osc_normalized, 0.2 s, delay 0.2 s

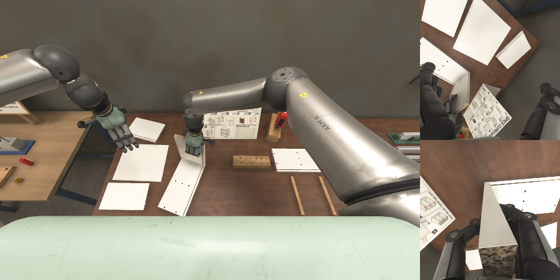R 501 75 175, -4 5 -100, -94 33 6, 9, tips 0 -12 144, 23 15 146, 0 14 147, -23 14 147. L 500 349 357, 23 8 -97, 87 43 24, 126, tips 0 96 130, 23 -95 133, 0 -95 133, -23 -94 133. Base. Head 0 57. Camera 126 3 855, 54 0 -84, 0 -100 0

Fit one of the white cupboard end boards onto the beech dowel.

[-0.003, 0.002, -0.026, 0.000, 0.000, 0.000, 1.00, 0.000, 0.000, 0.000, 0.000, 0.000, 0.000, 0.000, 0.000, 0.000, 0.000, 0.000, 0.000, 0.000, 0.000, 0.000, 0.000, 0.000, 0.000, -1.00, 0.000, 0.000, 0.000, 0.000, 0.000, 0.000, 0.000, 0.000, 0.000, 0.000, 0.000, 0.000, 0.000, 0.000, 0.000, 0.000, 0.000]
